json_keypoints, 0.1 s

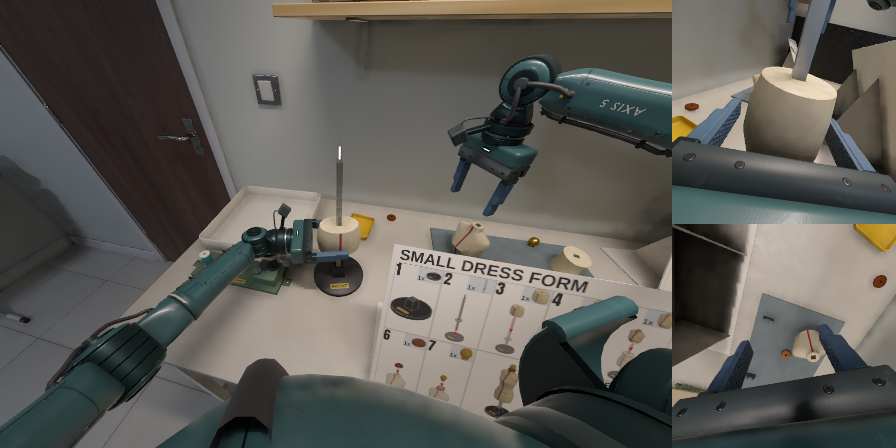R 407 -406 279, 0 1 -100, 100 7 0, 80. L 490 -146 149, -20 -98 -1, -98 20 0, 99. Base. Head -16 41. Camera 110 -23 547, 72 -21 -66, -28 -96 0
{"right": {"points": [407.0, -406.6, 399.3, 356.8, -409.0, 279.4, 456.7, -402.3, 279.3]}, "left": {"points": [514.4, -28.4, 150.2, 431.6, -133.7, 149.2, 548.2, -158.0, 149.1]}, "base": [0.0, 0.0, 0.000], "head": [-0.279, 0.720]}

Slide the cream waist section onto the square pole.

{"right": {"points": [415.7, -458.3, 366.0, 367.0, -465.9, 245.7, 465.9, -450.1, 246.4]}, "left": {"points": [514.4, -28.2, 150.3, 426.2, -132.3, 149.2, 553.5, -159.0, 149.2]}}
